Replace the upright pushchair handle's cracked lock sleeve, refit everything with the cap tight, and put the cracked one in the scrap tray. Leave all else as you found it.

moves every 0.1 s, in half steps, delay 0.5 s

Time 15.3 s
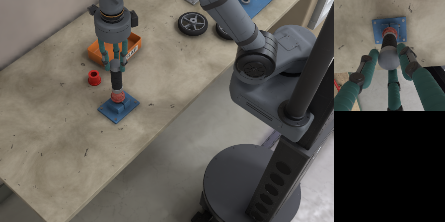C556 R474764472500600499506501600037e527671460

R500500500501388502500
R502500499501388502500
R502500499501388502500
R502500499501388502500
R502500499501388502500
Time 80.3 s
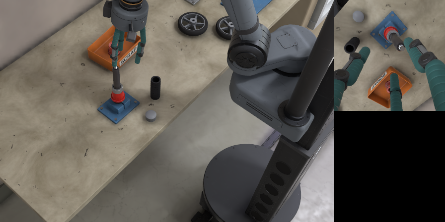C556 R485761477484598489437481424076e545659468

R549548519487490527500e499538587
R550552521487488529500e512560605
R553560521488488531500
R551568519488490531500e556604617
R547574517490492530500
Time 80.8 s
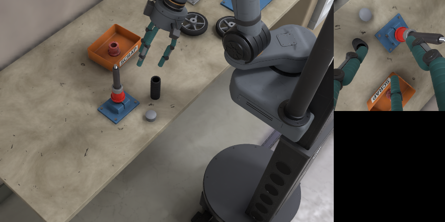C556 R499772483462589474451457424076e550658479

R536568506491494524500e559612584
R514550499495496516500
R501532494499496508500
R496514495
hold
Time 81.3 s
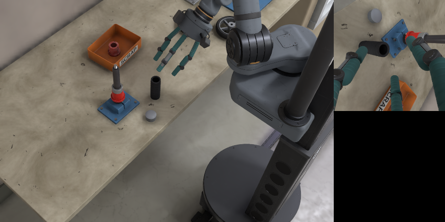C556 R511787489442570460474437427076e556677509

hold
R489508495
R475516489
R465526479
R461532474
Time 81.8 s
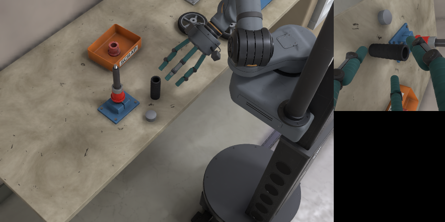C556 R516798489433559454487430430076e564697522

R463534473
R465532476
R473526480
R481518487502502499460
R490508493
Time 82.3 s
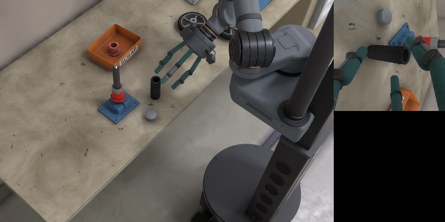C556 R511801487434559454487430430076e559699521

R495502496500500500500
hold
hold
hold
hold
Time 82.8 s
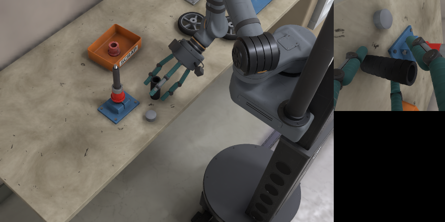C556 R502809481434560454486431429073e550707516

hold
hold
R500484500
R500464500
R500440500500496500500
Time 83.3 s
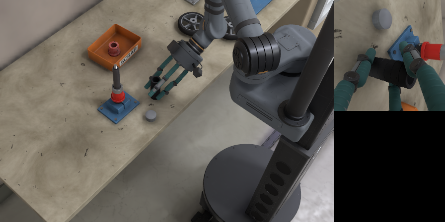C556 R502809481434559454486430429048e550707516

R497420500500492500500
R492404499500488500500
R486398495498486501500
R482396493498486501500
R476396491498486501500
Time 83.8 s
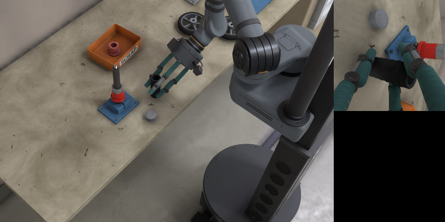C556 R502804481434560454486431429047e550700514

R469398488497486502500
R462400486497486502500
R453406483497486502500
R442412478498484504500
R430422472498486504500
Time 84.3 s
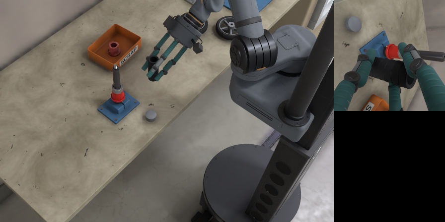C556 R499778479440561448493432427047e549675500

R423438469498488504500
R423472469495490504500
R431504474495492504500
R457524485498496504500
R484528495
